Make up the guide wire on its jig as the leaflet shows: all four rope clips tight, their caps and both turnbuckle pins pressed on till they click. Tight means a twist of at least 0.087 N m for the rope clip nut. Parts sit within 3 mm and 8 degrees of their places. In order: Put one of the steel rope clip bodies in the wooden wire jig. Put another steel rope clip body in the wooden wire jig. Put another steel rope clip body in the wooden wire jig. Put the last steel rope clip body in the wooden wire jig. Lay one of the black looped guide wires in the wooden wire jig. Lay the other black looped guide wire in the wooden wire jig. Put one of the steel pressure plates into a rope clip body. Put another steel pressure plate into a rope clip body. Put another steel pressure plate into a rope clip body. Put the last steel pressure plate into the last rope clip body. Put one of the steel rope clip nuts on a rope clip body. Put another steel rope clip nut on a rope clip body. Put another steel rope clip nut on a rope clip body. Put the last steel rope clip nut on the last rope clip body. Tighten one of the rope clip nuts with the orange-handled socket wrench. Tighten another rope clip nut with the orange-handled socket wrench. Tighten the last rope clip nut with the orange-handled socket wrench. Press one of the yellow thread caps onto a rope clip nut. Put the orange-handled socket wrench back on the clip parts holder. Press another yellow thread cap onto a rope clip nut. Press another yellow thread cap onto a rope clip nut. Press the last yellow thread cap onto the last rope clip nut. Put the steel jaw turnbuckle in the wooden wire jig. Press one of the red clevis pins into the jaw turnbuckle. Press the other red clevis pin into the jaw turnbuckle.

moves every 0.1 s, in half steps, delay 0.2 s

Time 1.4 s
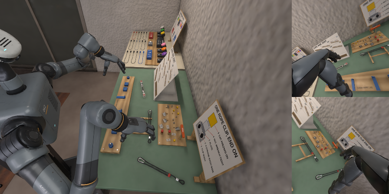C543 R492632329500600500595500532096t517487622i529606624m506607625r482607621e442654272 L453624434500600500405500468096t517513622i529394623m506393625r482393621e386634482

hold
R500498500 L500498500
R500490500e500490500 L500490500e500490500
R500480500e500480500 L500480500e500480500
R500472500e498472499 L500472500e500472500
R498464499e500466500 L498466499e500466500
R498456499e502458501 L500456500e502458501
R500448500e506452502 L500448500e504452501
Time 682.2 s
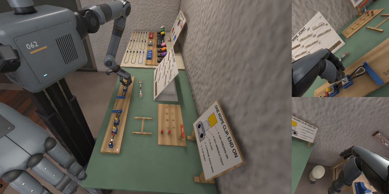C543 R458566273500600500588500452096t517487622i529606623m506607625r482607621e382589271 L461678474500600501400500505003t517463623i524446625m506442624r487458556e464551497

L493508507
hold
hold
hold
hold
hold
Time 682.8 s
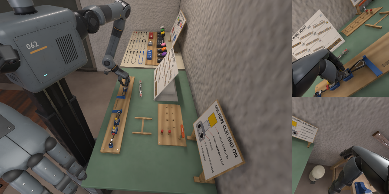C543 R458566273500600500588500452096t517487622i529606623m506607625r482607621e382589271 L458680476500600500400500505003t517463623i524446625m506442624r487458556e464553497

hold
L500502500
L502504501
L502504501
L500504500
hold
L500502500t500491497r500499500
L500502500
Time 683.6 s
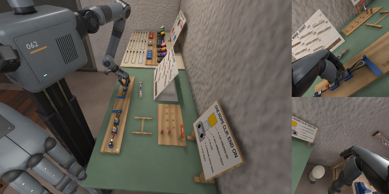C543 R458566273500600500588500452096t517487622i529606623m506607625r482607621e382589271 L459681476500600500400500505003t517463623i524446625m506442624r487458556e464554497

L500502500
L500502500
L500504500
L500506500
L499506502
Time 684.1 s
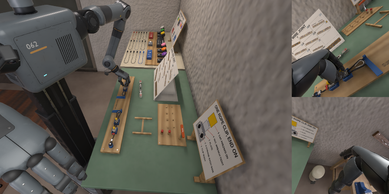C543 R458566273500600500588500452096t517487622i529606623m506607625r482607621e382589271 L459681476500600500400500505003t516464623i524446625m506442624r486457556e464554497

L500498500
hold
hold
hold
hold
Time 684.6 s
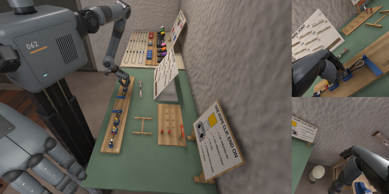C543 R458566273500600500588500452096t517487622i529606623m506607625r482607621e382589271 L459681476500600500400500505003t516464623i524447625m506442624r486457556e464555497

hold
L499500502
hold
L496500502
hold
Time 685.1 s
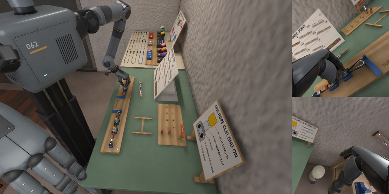C543 R458566273500600500588500452096t517487622i529606623m506607625r482607621e382589271 L459681476500600500400500505003t516464623i524447625m506442624r486457556e464555497

L499502502
L499504502
L499504502
L499504502e496502502
L499504502e493504503
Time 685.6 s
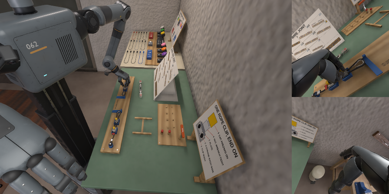C543 R458567273500600500588500452096t517487622i529606623m506607625r482607621e382589271 L459682476500600500400500505003t516463623i524447625m506442624r486457556e464555497

hold
hold
hold
Lt501489496
L499504502t502484494i499508497m500509496
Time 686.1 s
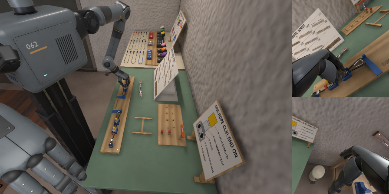C543 R458567273500600500588500452096t517487622i529606623m506607625r482607621e382589271 L459682476500600500400500505003t516463623i524447625m506442624r486457556e463556498

L499506502t502483494
L499508502
L499510502
L499510502m500510496
hold
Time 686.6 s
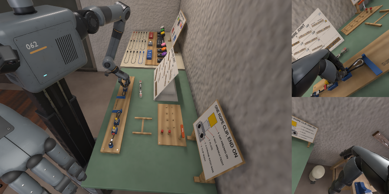C543 R458567273500600500588500452096t517487622i529606623m506607625r482607621e382589271 L459683476500600500400500505002t516462623i524447625m506441624r486457556e463556497

hold
L501500503500500500500
hold
hold
hold
hold
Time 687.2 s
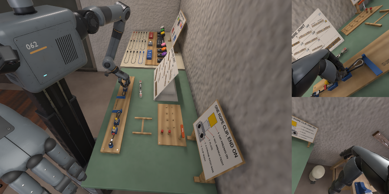C543 R458567273500600500588500452096t517487622i529606623m506607625r482607621e382589271 L459683476501600501400501506002t516463623i524447625m506442624r486457556e463556498

L500500500
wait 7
Lt501489496i500505498m500507497
Lt500497499i500501499m500502499
Lt500501500i500499500m500499500
Lt500501500i500499500m500498500
Lt500501500i500498500m500498500
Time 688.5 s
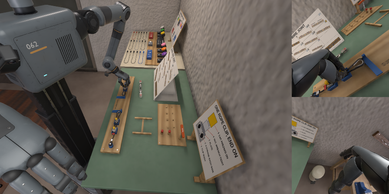C543 R458566273500600500588500452096t517487622i529606623m506607625r482607621e382589271 L459683475501600501400501506004t516464623i524446624m506441624r486457556e463556498

Lt500502500i500498500m500498500
Lt500507500i501491500m500494500r500501502
Lt501509500i501486500m500491500r500502506
Lt501506500m500494500r500503507
Li500495500m500499500r500502506
Lr500500504
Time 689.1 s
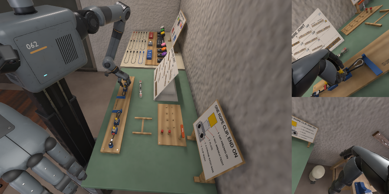C543 R458566273500600500588500452096t517487622i529606623m506607625r482607621e382589271 L459683476500600501400500505024t517472623i525433624m506432625r487459562e463556498

Li500502500r500500503
hold
hold
L499486502t500504500i500496500m500496500
L502474504t500506500i501494500m500494500
L519478508m500495500e492466504
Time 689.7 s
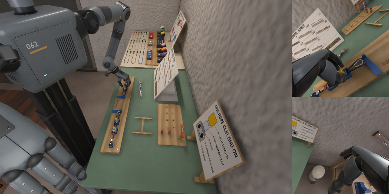C543 R458566273500600500588500452096t517487622i529606623m506607625r482607621e382589271 L459683476500600500400500505023t517473623i525433625m506433624r487460566e463555498

L540490512500498500500e479470510
L548496518e472472513
L550502519499498502500e473484511
L555508518499496502500e473494511
L556512516500496500500e473504511
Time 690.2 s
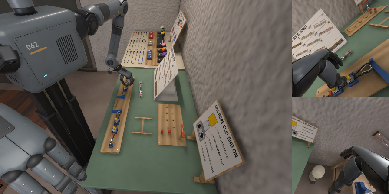C543 R458566273500600500588500452096t517487622i529606623m506607625r482607621e382589271 L467679479500600501400500505035t517479623i526427625m506427625r487460566e458548500

L561514520500496500500e471510511
L570516521498496499500e473516511
L569516523501496498500e474522509
L558518518501496498500e482524509
L542516514e491524503
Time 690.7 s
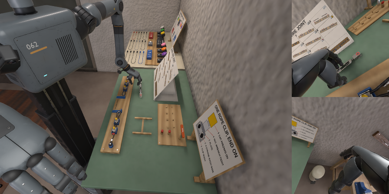C543 R458566273500600500588500452096t517487622i529606623m506607625r482607621e382589271 L483683484499600500400499501035t517479623i526427625m506427625r487460566e451551503

L529514507e494518501
L514510505e497514501
Le497506501
hold
L500500500
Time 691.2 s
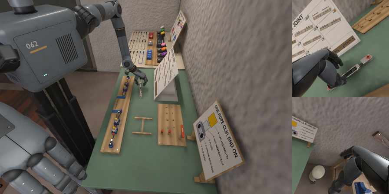C543 R458566273500600500588500452096t517487622i529606623m506607625r482607621e381589271 L492687487499600500400499500035t517479623i526427625m506427625r487460566e449555504

hold
hold
L499508494500498500500
L498514489500496500500
L497518486500496500500
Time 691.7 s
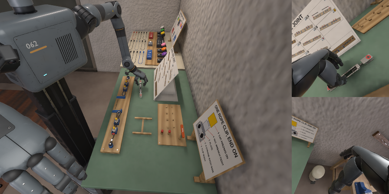C543 R458566273500600500588500452096t517487622i529606623m506607625r482607621e381588271 L492687487499600500400499500035t517479623i526427625m506427625r487460566e449555504

L498518489
L499522494500498500500
L499526497
L500524500
L500516500
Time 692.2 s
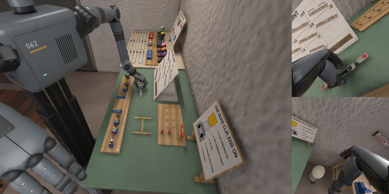C543 R458566273500600500588500452096t517487622i529606623m506607625r482607621e381588271 L491693484499600500400499497035t517479623i526427625m506427625r487460566e447561504

L498508499
hold
hold
hold
Lt500495500i500504500m500505500
hold
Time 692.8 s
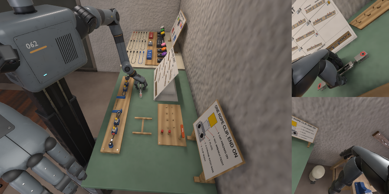C543 R458566273500600500588500452096t517487622i529606623m506607625r482607621e381588271 L491696484499600500400499497035t517479623i526427625m506427625r487460566e445566504

Li500504500m500505500
Lt500497500i500504500m500505500
Lt500497500i500504500m500505500
Li500504500m500505500
Lt500497500i500505500m500505500
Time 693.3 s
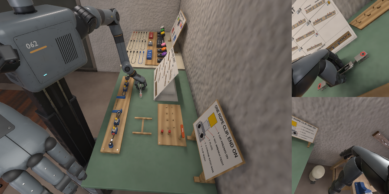C543 R458566273500600500588500452096t517487622i529606623m506607625r482607621e381588271 L491696484499600500400499497022t517473623i525434625m506435625r487460566e445565504

Lt500497500i500505500m500500499
Lt500501500i500505500m500499499
Lt500497499i500501499m500503499
Lt501489497i500505498m500507498r500499498
Lt502481495i499507497m500510497r500500497
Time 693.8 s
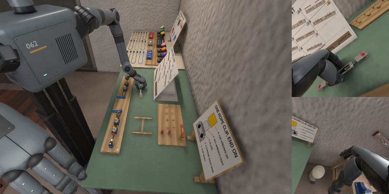C543 R458566273500600500588500452096t517487622i529606623m506607625r482607621e381588271 L491696484499600500400499497019t517473623i525438625m506437624r487460566e445565504

Lt502481494i499508497m500509496
Li499508497m500509496r500500497
Lm500510496r500500497
Li499509498
Lr500500497
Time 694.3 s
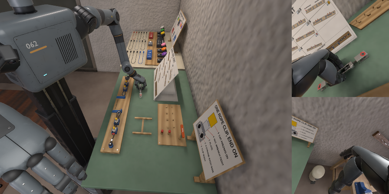C543 R458566273500600500588500452096t517487622i529606623m506607625r482607621e381588271 L491696484499600500400499497016t517470623i525438624m506438624r487460562e445566504

L500492500
L500482500e491482506
L493470493i499509497r500499498e490472508
L479464478
L466462458500502500500
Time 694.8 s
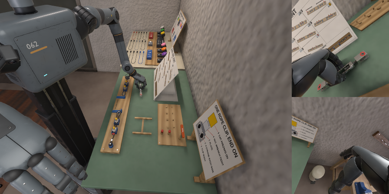C543 R459567274500600500588500452096t517487622i529606623m506607625r482607621e382589271 L490692483499600500400499497016t517470623i525438625m506438624r487459559e444562505

L453464441500504500500r500499499
L442466432500504500500
L437466426500504500500
L436466423500504500500
L436466420500506500500e498502499
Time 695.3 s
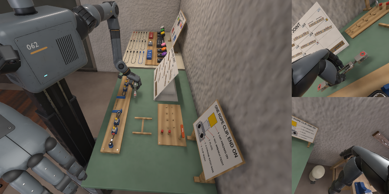C543 R458566273500600500588500452096t517487622i529606623m506607625r482607621e382589271 L479683470499600500400499499016t517470623i525438625m506439624r487458557e445556505

L433466421e496510499
L437468421498504499500e483518503
L436474423500504500500
L438484424500506500500
L444504436
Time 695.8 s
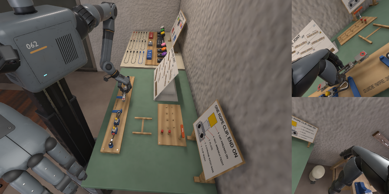C543 R459567273500600500588500452096t517487622i529606623m506607625r482607621e382589271 L460674447500600501400500503016t517470623i525438625m506439624r487458557e440559506

L459526450499504502500
L472542467
L485546483
L494542491498502499500
L498532496
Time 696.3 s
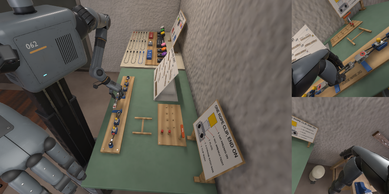C543 R458566273500600500588500452096t517487622i529606623m506607625r482607621e382589271 L450681435499600501400499506016t517470623i525438625m506439624r487458557e429575504

L498520499
hold
hold
hold
hold
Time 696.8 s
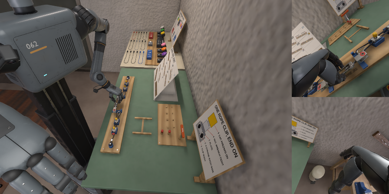C543 R458566273500600500588500452096t517487622i529606623m506607625r482607621e382589271 L449686434500600500400500507016t517470623i525438625m506439624r487458557e427579503

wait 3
L500500500
L499504502497504498500
L499506502495504497500
L502508501
L504508501
L507506500
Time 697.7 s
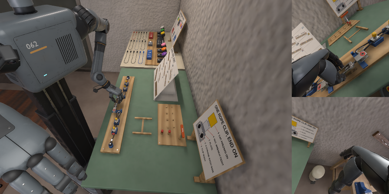C543 R458566273500600500588500452096t517487622i529606623m506607625r482607621e382589271 L449687435501600498400501509016t517470623i525438625m506439624r487458557e427578503

L508502498
L510500500
L510498500
L512498501
L511500498
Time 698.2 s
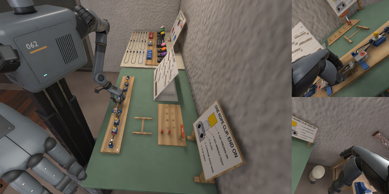C543 R458566273500600500588500452096t517487622i529606623m506607625r482607621e382589271 L452688434501600498400501509016t517470623i525438625m506439624r487458557e428579502

L511500498
L510498500
L510498500
L510500500
L512500501
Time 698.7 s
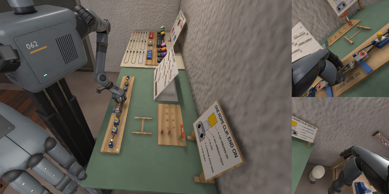C543 R458566273500600500588500452096t517487622i529606623m506607625r482607621e382589271 L455688434501600498400501509016t517470623i525438625m506439624r487458557e429579502

L512498501
L512498501
L508498498
hold
hold
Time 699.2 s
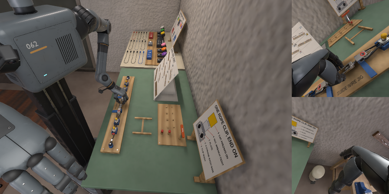C543 R458566273500600500588500452096t517487622i529606623m506607625r482607621e382589271 L458688434501600498400501509016t517471623i525438625m506439624r487458557e430579502

L503500499t501491498i500504499m500505498
Lt500499500i500499500m500500501
Lt500501500m500499500
Lt500501500i500498500m500498500
Lt500501499i500498500m500497499
Lt500501500i500497500m500497500
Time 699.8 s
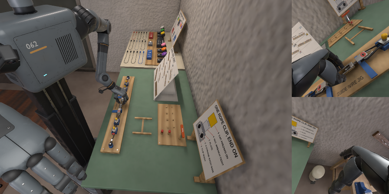C543 R458566273500600500588500452096t517487622i529606623m506607625r482607621e382589271 L458688434501600498400501509020t517474624i525438625m506438625r487458557e430579502

Lt500505500i501492500m500492500r500501504
Lt500506500r500502506
Lt500504500r500502506
Lt500500501m500498500r500501505
Lt500498500r500500504
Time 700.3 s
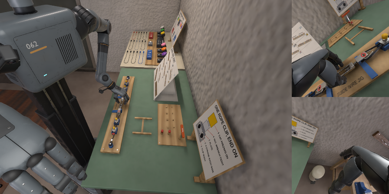C543 R458566273500600500588500452096t517487622i529606623m506607625r482607621e382589271 L458688434501600498400501509034t517480623i526429625m506430624r487460562e430579502

Lm500499500
hold
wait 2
L498478499
L502458497t501491498i500504499m500504499r500500499
L524454482500504500500t500498500i500502500m500502500r500500501
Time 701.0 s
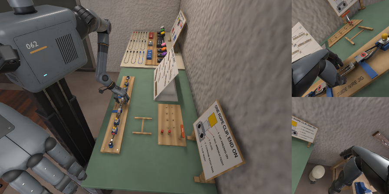C543 R458566273500600500588500452096t517487622i529606623m506607625r482607621e382589271 L458688434501600498400501509033t517478623i526429625m506428624r487460566e431578503

L552462463500508500500t500493499i500504499m500503499r500500499
L575474447502512501500t501483495i499509498m500508497r500500498
L586488437502514501500t500499500i500501500m500501500r500500501e547530484
L590496435500516500500t501493498i500504499m500505499r500500499
L590496435500516500500t499512503i500495501m500496502r500500502
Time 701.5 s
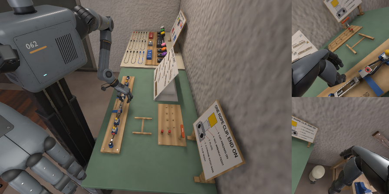C543 R458566273500600500588500452096t517487622i529606623m506607625r482607621e382589271 L470678425501600498401501516013t517464621i525436623m506435622r487460565e439579501

L589496437500516500500i500496501
L590496435500516500500e558534464
L590496435501516498500e563530461
L588496434500516500500e561528457
L590498435500516500500e560524454
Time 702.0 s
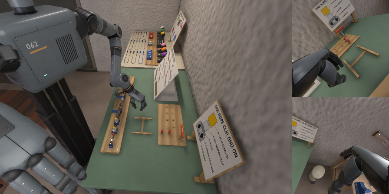C543 R458566273500600500588500452096t517487622i529606623m506607625r482607621e382589271 L494677408500600499405501531027t517475623i525432624m506432624r487460567e453589492

L589496437500516500500e561520449
L589496437500516500500e560516447
L587496436500516500500e560512444
L584496436501516498500
L580496443501514498500
